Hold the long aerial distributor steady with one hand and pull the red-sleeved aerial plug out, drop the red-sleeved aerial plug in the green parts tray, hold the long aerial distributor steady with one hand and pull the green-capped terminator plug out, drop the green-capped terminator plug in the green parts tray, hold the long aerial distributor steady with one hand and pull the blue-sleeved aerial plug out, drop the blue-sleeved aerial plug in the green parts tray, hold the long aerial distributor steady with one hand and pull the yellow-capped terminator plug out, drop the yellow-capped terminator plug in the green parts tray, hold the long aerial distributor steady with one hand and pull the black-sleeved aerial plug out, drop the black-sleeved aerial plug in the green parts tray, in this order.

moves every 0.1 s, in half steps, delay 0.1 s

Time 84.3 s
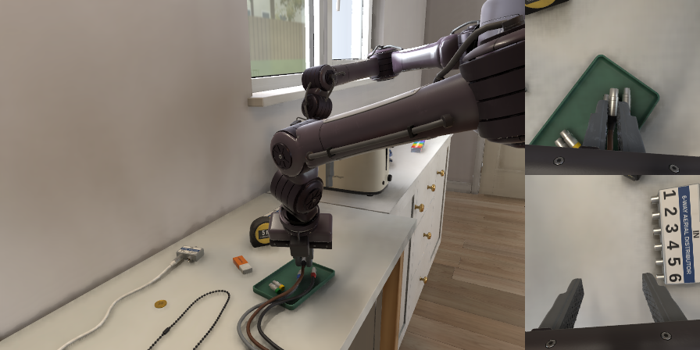C516 R529581487494594467423517562063e594504551 L511598415509588546598500480010e552507332

hold
hold
hold
hold
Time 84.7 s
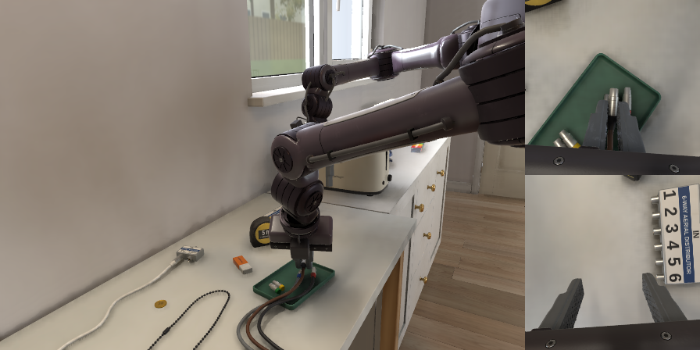C516 R529581487494594467423517562063e594504551 L511598415509588546598500480010e552507332

L504498501
hold
L502498500
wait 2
L504512501500500500514
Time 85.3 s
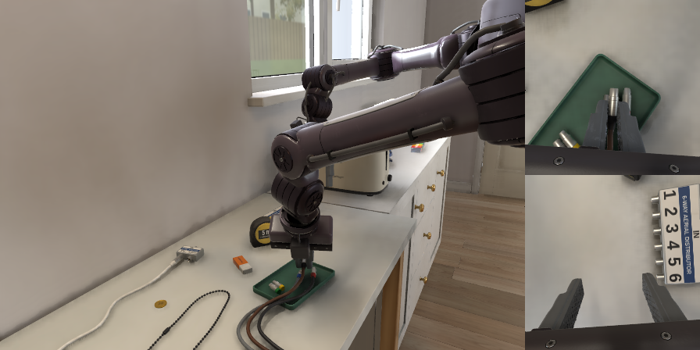C516 R529581487494594467423517562063e593504551 L511598415509588546598500480010e552507332

L506522501500500498511
L506516501
L502502500
L502486498
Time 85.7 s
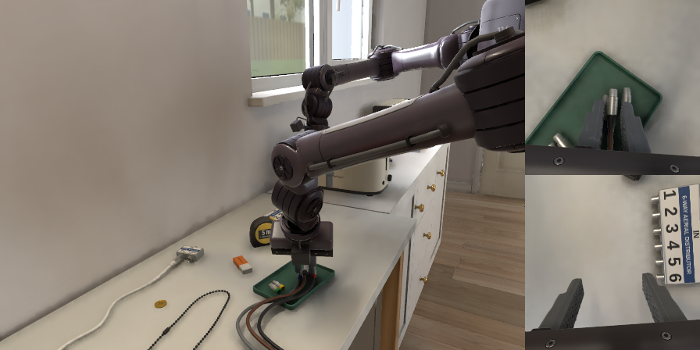C516 R529581487494594467423517562063e593504551 L511601416510588546598499480023e552509333

L502470498
L502446498
L502424498500500500539
L499412492
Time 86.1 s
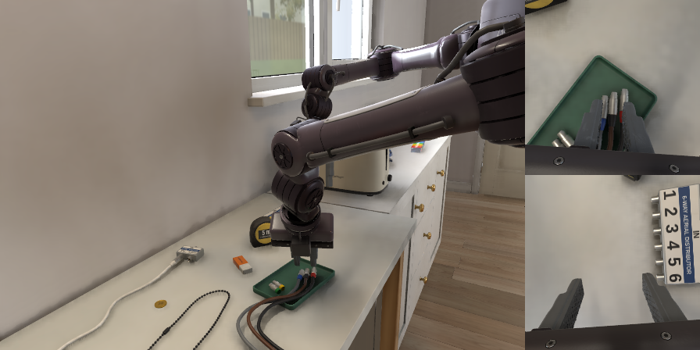C516 R529581487494594467423517562063e594504551 L511592415510588546598500480021e553505330

L498412479
L495424461
L493438448
L491462448
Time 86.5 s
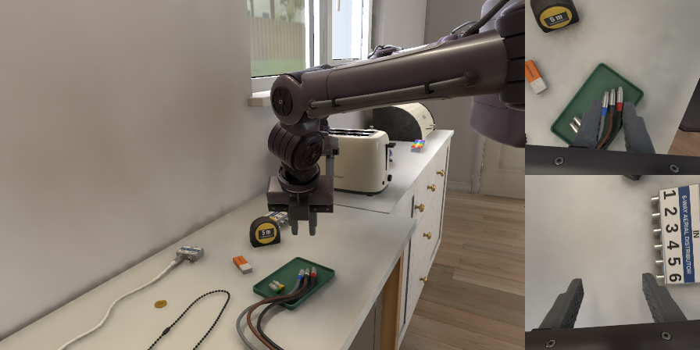C516 R529581487494594467423517562063e594504551 L510574409509588546598500480036e557498325

L491482456e508486489
R502498500 L497494473e505492497
L500498488e502496502
hold
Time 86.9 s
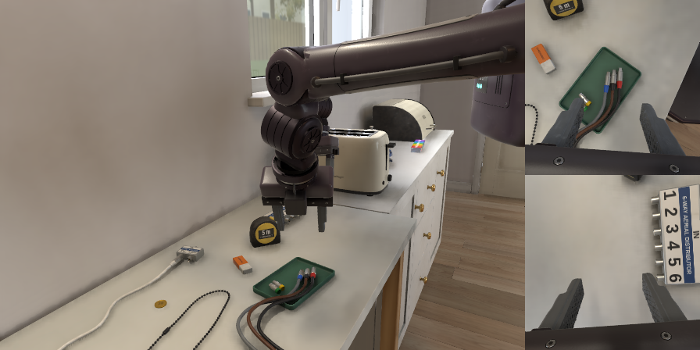C516 R529581487494594467423517562063e593504551 L508571401510588546598499480060e560496323

hold
hold
hold
hold
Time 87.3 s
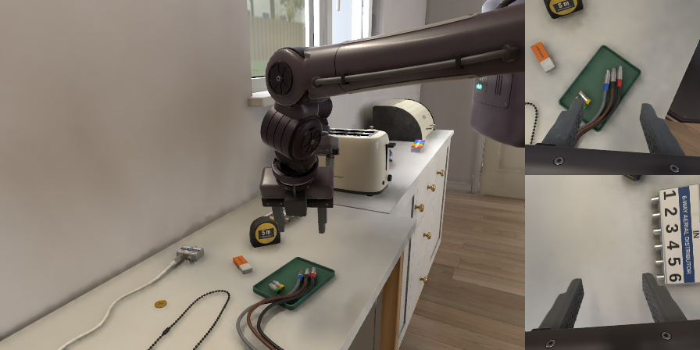C516 R529581487494594467423517562063e594504551 L508571401510588546598499480060e560496323

hold
hold
hold
hold
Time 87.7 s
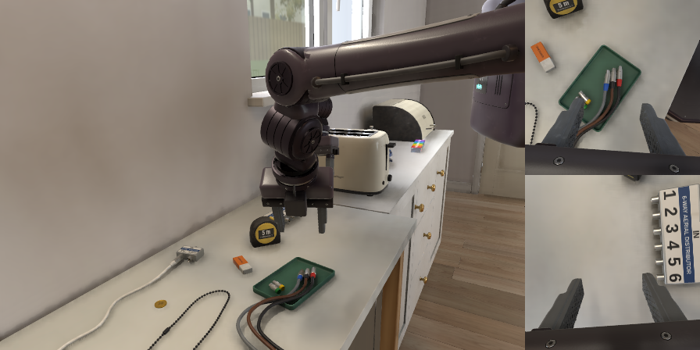C516 R529581487494594467423517562063e594504551 L508571401510588546598499480060e560496323

done
